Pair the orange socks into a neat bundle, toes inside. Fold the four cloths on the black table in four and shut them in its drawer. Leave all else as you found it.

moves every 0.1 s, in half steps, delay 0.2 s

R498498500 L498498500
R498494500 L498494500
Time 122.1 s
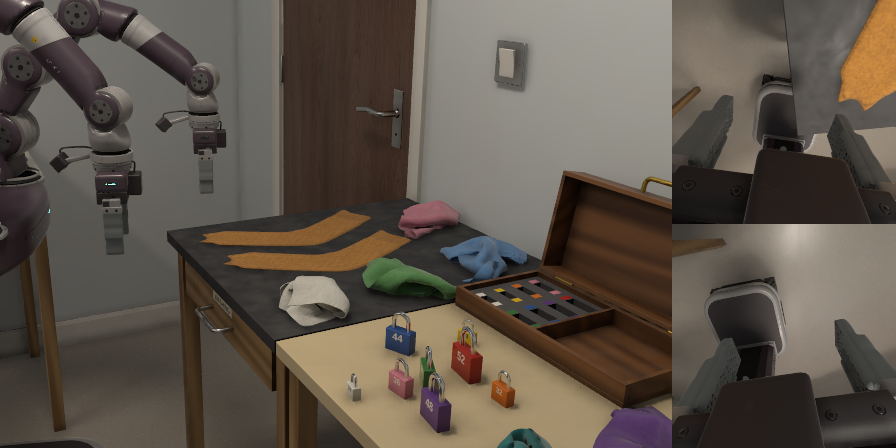C518 R407611566499600500518500402094e356508570 L430612662499600500518500402094e369521663

R498480500e500482500 L498480500e500482500
R498464500e502464500 L498464500e500464500
R498452500e500456500 L498452500e500456500
R498446500e494456500 L498446500e498456500
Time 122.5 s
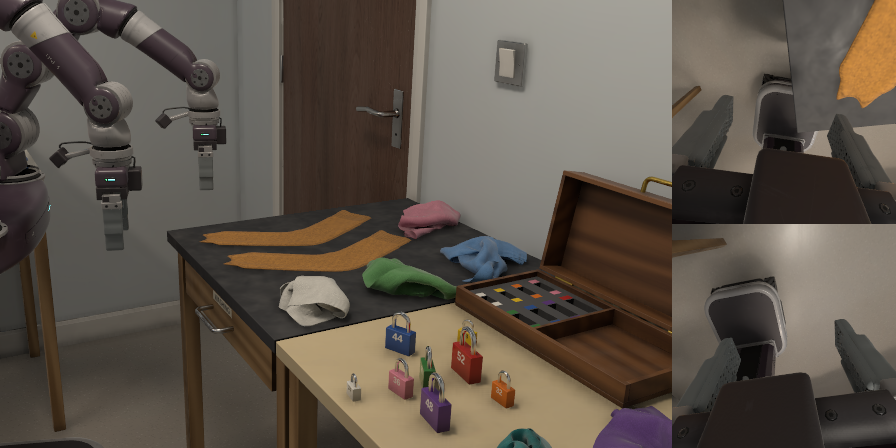C518 R407607566499600500518500402094e356504570 L430608662499600500518500402094e369517663

R498450500e496458501 L498450500e498456500
R498460500e502460500 L498460500e500460500
R498460500e502460500 L498460500e502462500
R498464500e502460500 L498462500e502462500
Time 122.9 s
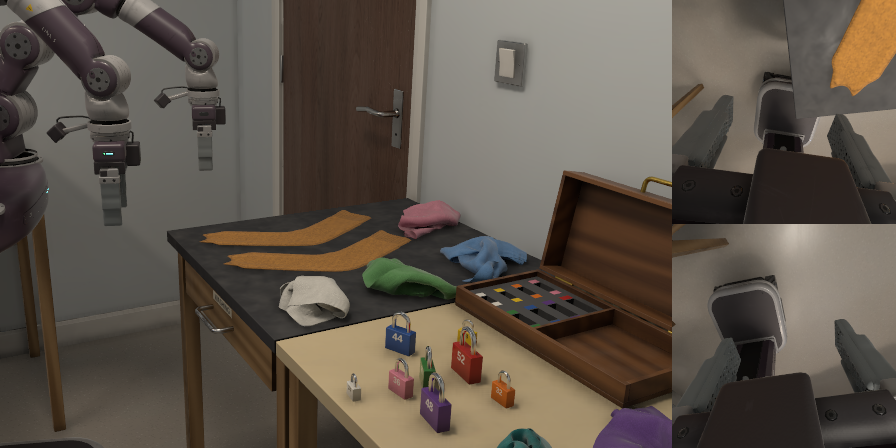C518 R407598566499600500518500402094e355497570 L430599662499600500518500402094e369510663

R496474501e508464500 L498472500e504464501
hold
hold
R500498500
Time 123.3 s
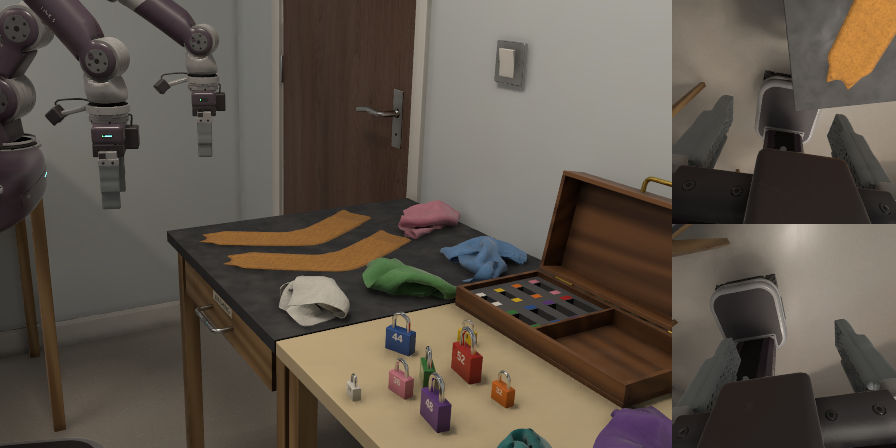C518 R407591566499600500518500402094e356488570 L430592662499600500518500402094e369501663

hold
hold
R500500515500486500496
R503502528500472500493
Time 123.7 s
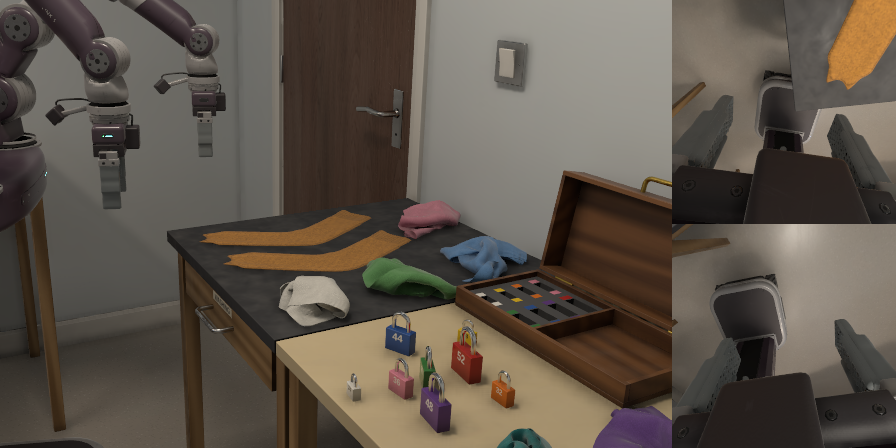C518 R407592566499600500518500402094e356488570 L430592662499600500518500402094e370501663

R505502534500466498500
R505502534500466498496
R504504532500466500500
R504504532502466500497
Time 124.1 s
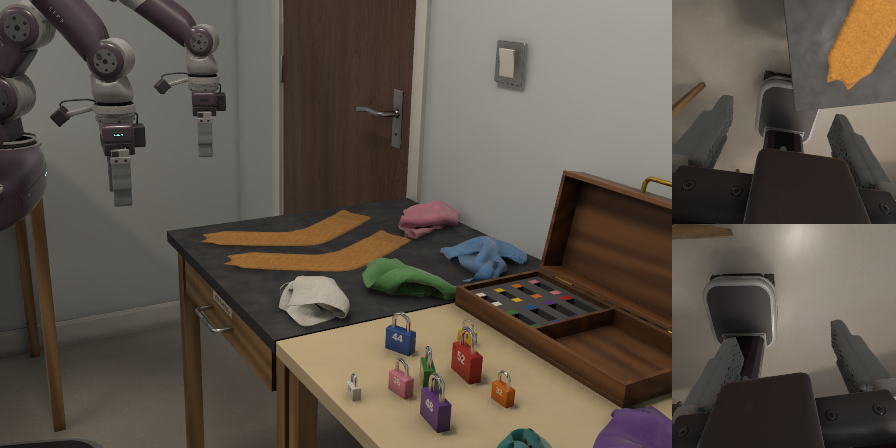C518 R408592572499600499537500407083e357488571 L430593662499600500518500402094e370501663

R504504532502466500500
R505504534500466500496
R505504534500468500500
R505504534502468500497
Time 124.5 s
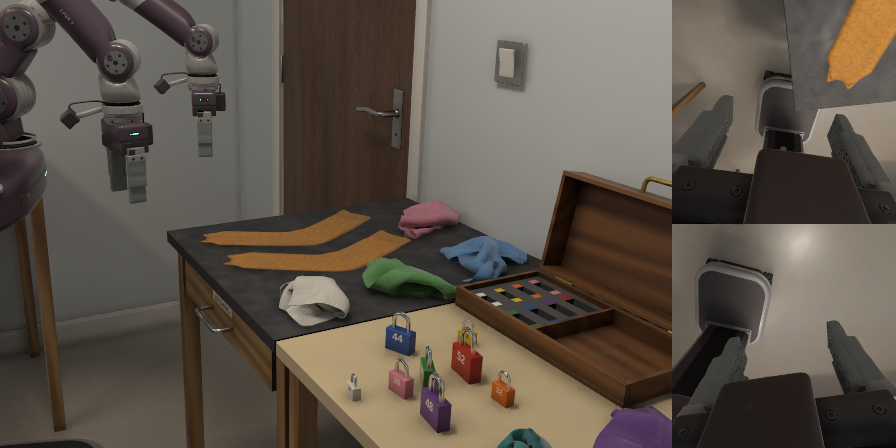C518 R410594578499600499560500420076e359489573 L430592662499600500518500402094e370501663

R504502532502466500500
R504502532501466498496
R505504534500468498500
R505504534500468500497
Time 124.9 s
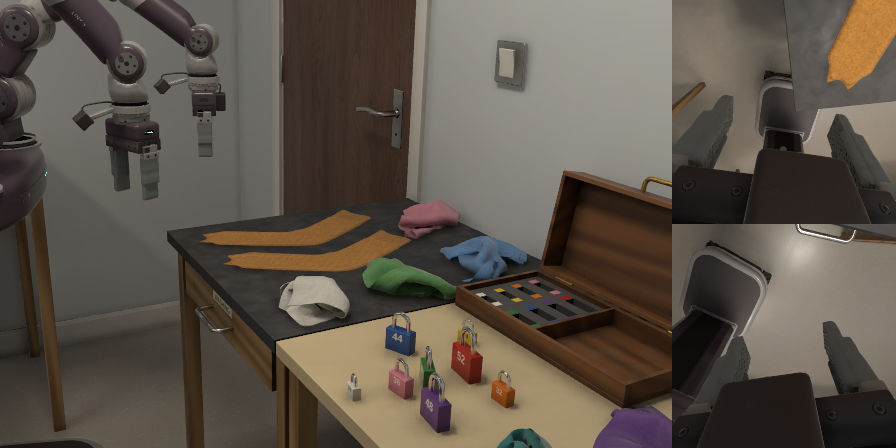C518 R411595586499600499579500438069e362489576 L430592662499600500518500402094e370501663

R504504532502466500500
R504504532502466500496
R504504532500466500500
R504502532500468500497
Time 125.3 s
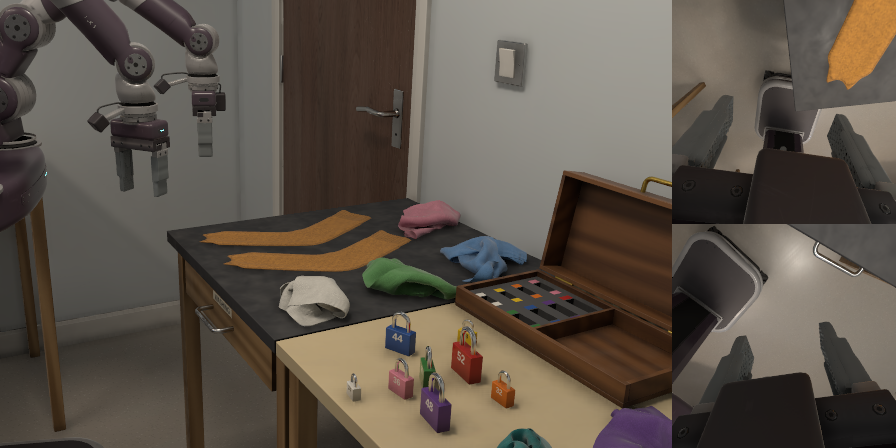C518 R413596594500600500593500463062e365491579 L430592663499600500518500402094e370501663

R505502534502468500500
R505504534501466498496
R504504532500466498500
R504504530500470500500
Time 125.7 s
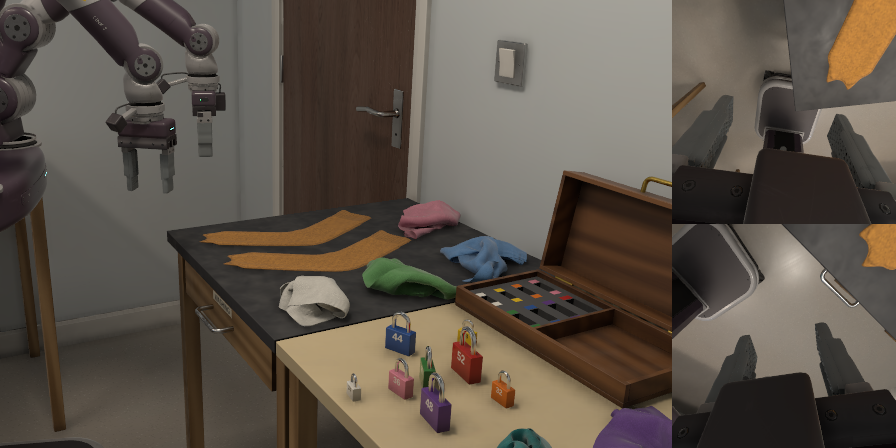C518 R414597601500600500599500488055e367492582 L430592663499600500518500402094e370501663

R503502518502482500500
R499500504502494500500
hold
hold
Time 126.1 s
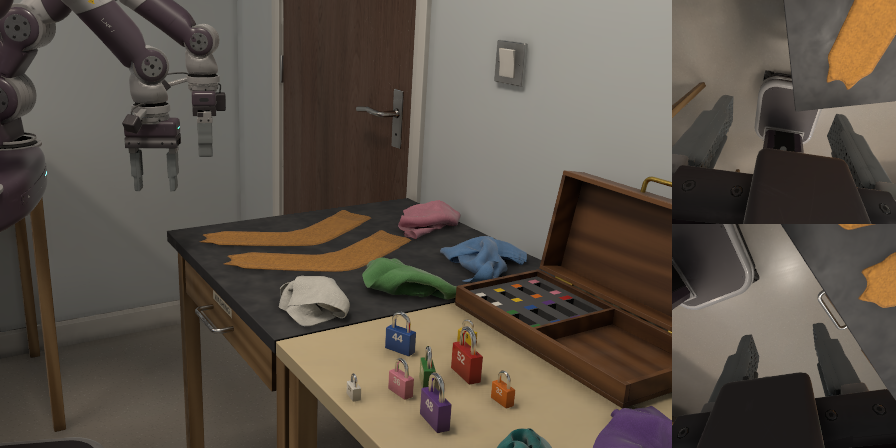C518 R415598605500600500600500502055e369493584 L430592663499600500518500402094e369501663

R498498500
hold
R498496500
hold
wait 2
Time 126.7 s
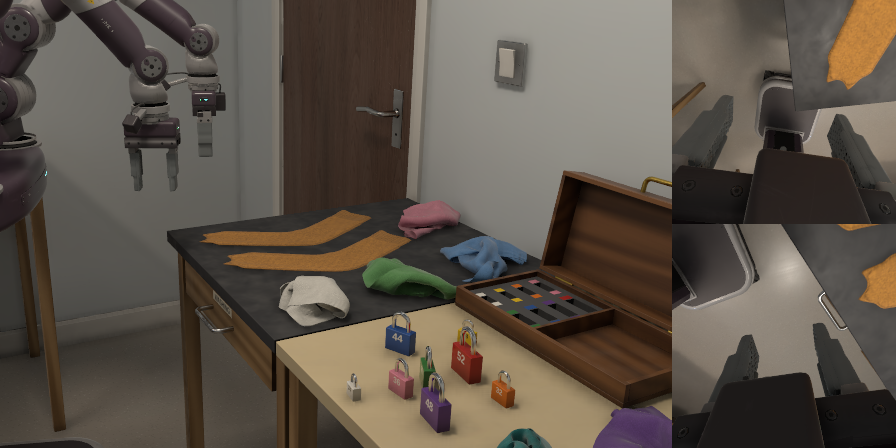C518 R415598605500600500600500502055e369493584 L430592663499600500518500402094e369501663

B504499500
B514495500
R500500500 B528489500
B540484500
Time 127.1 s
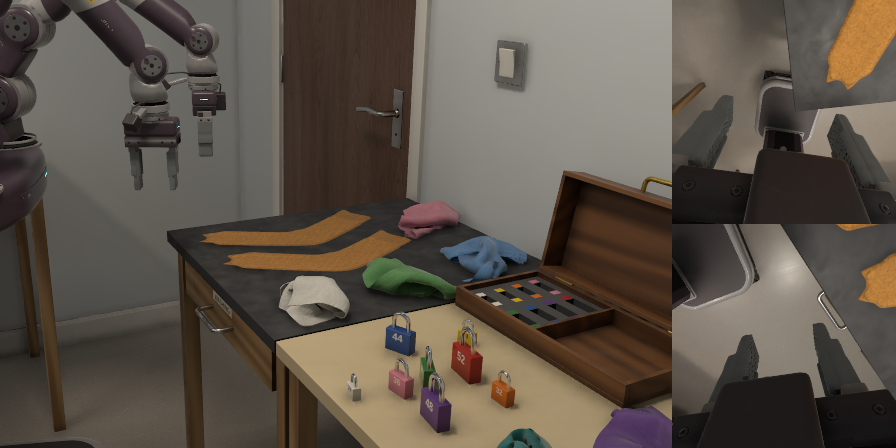C518 R416597605501600500600499502055e369493584 L431592663500600500518500402094e370501663

B548481500
B551480501
B550481501
B542484500
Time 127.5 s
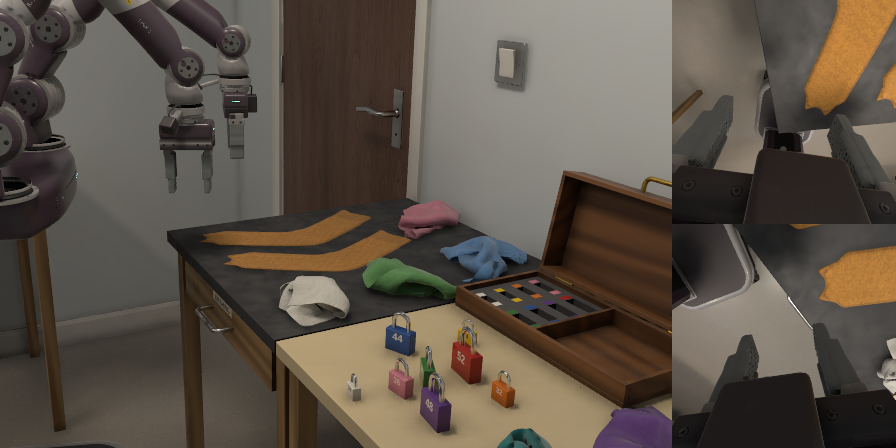C518 R439598601500600500600500502055e392493580 L454592658499600500518500402094e393501659

B531488500
B516494500
hold
hold
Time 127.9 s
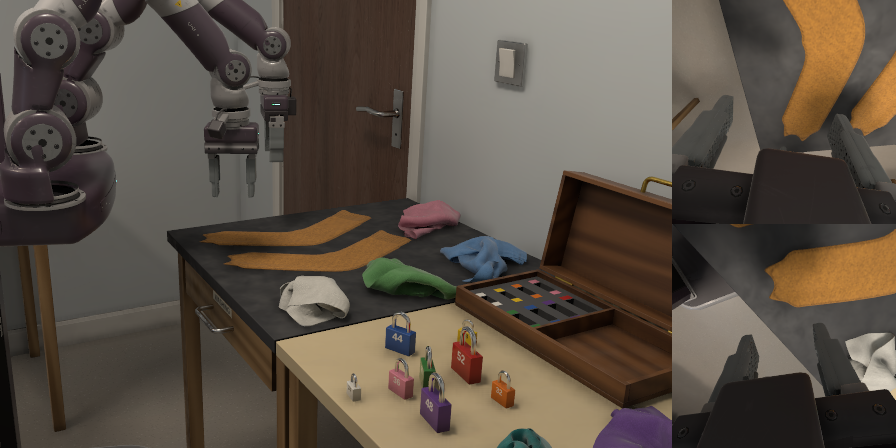C518 R454598598500600500600500502055e406493577 L469593655499600500518500402094e407500656

hold
hold
hold
hold
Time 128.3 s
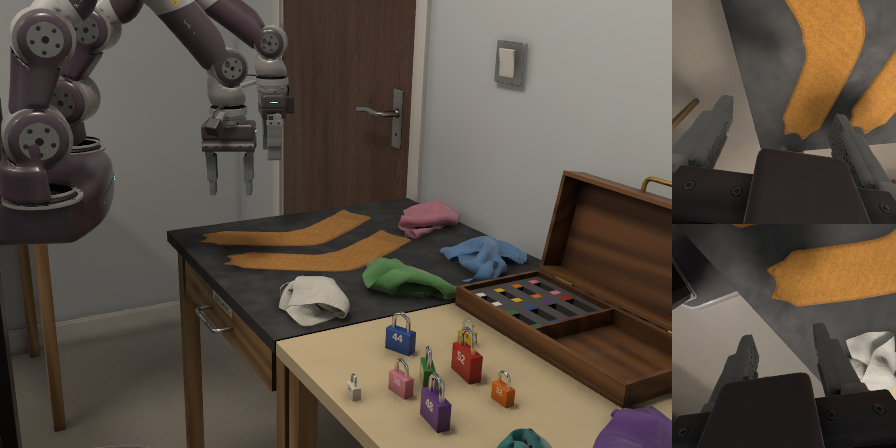C518 R452597598501600500600499502055e406493577 L467592656500600500518500402094e407501656

hold
hold
hold
hold
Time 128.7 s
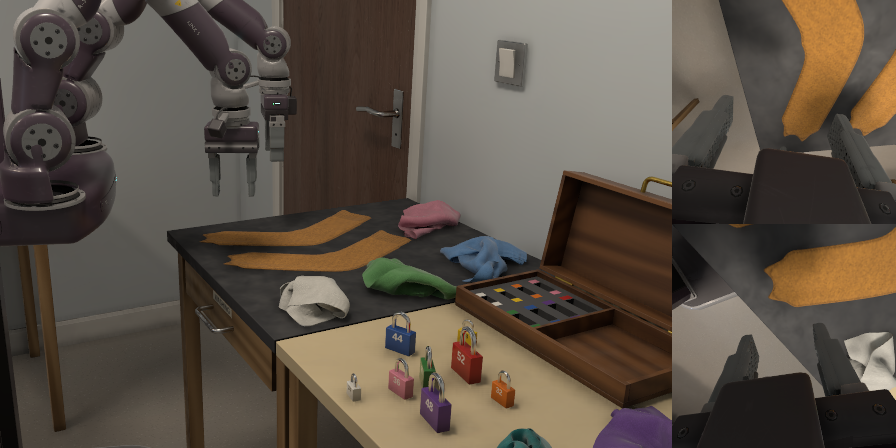C518 R453598598500600500600500502055e407493577 L468592656499600500518500402094e407501656

R505506505 L538512488502498493495
R509514510 L577524476503498487490
R511518512 L590530471504498484500
R511518510 L588528473504498483494
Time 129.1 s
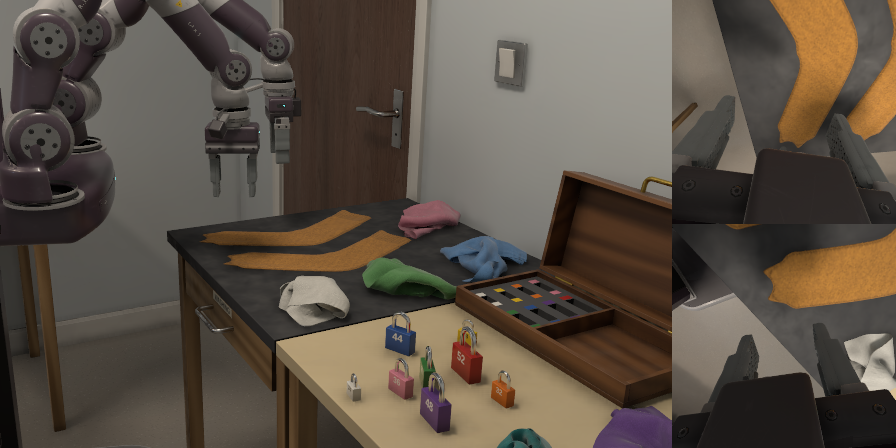C518 R454599599500600500600500502055e407493578 L474594654502600501519500402084e410502656

R509518510 L580526475503498481500
R507518511 L577528476503498481495
R506520509 L575528477504498483500
R506522509 L573528477504496483495
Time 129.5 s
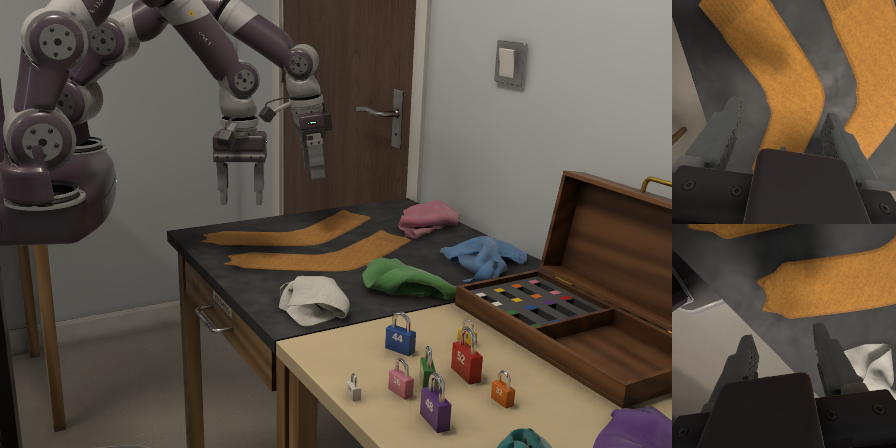C518 R456603602500600500600500502055e412496580 L492601648514599504521501402073e420512652

R508524508 L567528479503496481500
R506524507500500500497 L562528482503498481494
R503524505 L558528483503498481500
R504524507 L552528485504498483495
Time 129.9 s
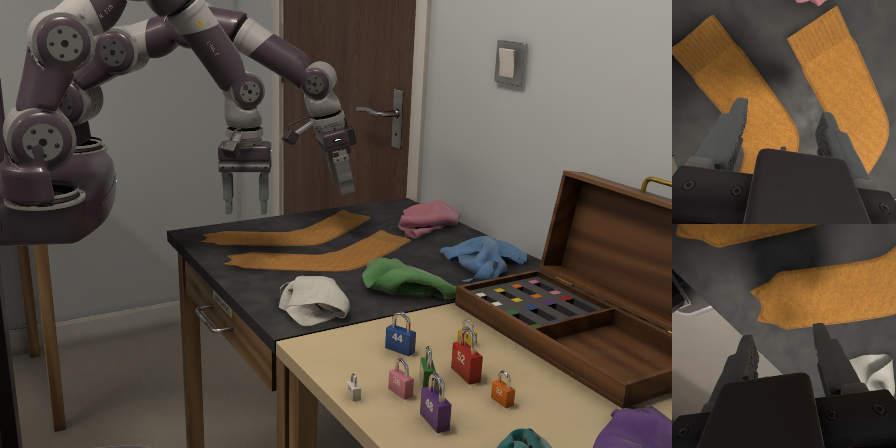C518 R459609603500600500600500502052e417500583 L509609643527596507523501403062e430526647

R503526505 L548528486504498483500
R503526503 L544526487504498483495
R501528504 L539528490503498481500
R501528504 L533528492504498483500
